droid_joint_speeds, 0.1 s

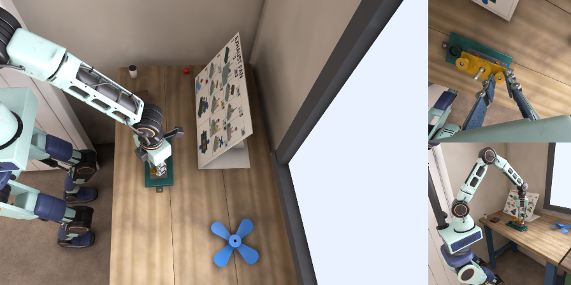R joints 19 32 5 103 -4 45 131, 504 -124 109, 0 0 -100, 61 -79 0, 25. Torso joints 355. Base. Camera 568 -545 1058, 12 46 -88, 99 -11 8

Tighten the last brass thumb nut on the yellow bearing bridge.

[0.00, 0.00, 0.00, 0.00, 0.00, 0.00, 0.00, 0.89, 0.000, 0.000, 0.000, 0.00]
